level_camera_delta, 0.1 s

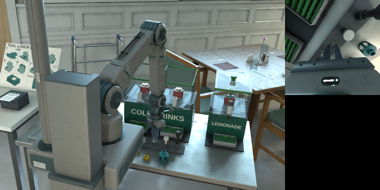R 92 868 1350, -1 100 1, 49 1 -87, 13. Base. Camera 1620, 1 42 91, 100 -3 0

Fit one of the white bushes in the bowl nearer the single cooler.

R503451502499498500487 B500500500
